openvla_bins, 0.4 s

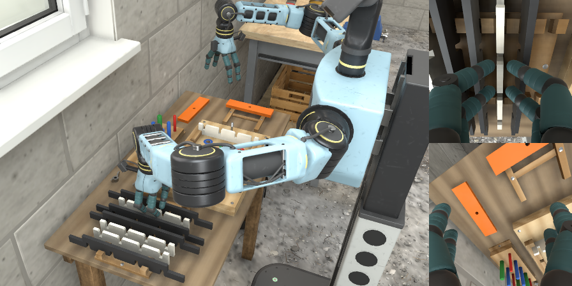R 28 -254 1528, -4 81 59, 62 48 -61, 112, tips 19 -66 131, 19 66 131, -19 66 131, -19 -66 131. L -163 168 1141, -4 80 59, 36 -54 76, 13, tips 19 15 131, 19 -14 131, -19 -14 131, -19 15 131. Base. Camera 836, 4 -81 -59

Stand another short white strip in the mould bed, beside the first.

128 128 128 128 128 128 255 128 128 128 128 128 128 128 128 128 128 128 128 128 131 130 127 127 129 29 128 128 128 128 128 128 128 128 128 128 128 128 128 128 128
